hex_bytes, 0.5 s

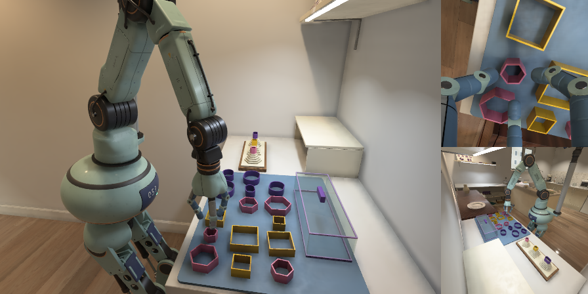R -37 446 567, 0 100 1, 94 1 -34, 45, tips 0 -30 147, 27 15 146, -27 15 146. Base. Camera 525, -1 38 92, 100 2 0

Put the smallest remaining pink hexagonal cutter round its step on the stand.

7C980B856800800800AE1800800800800800800800800800800800800
